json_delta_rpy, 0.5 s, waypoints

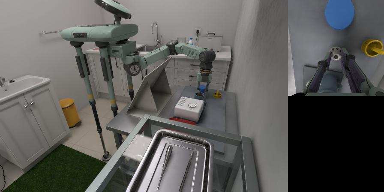R 748 2 49, 0 0 -100, 99 15 0, 27. Base. Camera 816 -965 544, -41 78 -48, 90 43 -6

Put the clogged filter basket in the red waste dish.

{"arm": {"position": {"x": -0.1, "y": -0.1, "z": 13.4}, "rotation": {"roll": -0.1, "pitch": -0.1, "yaw": 0.0}, "grip": 0.26}}
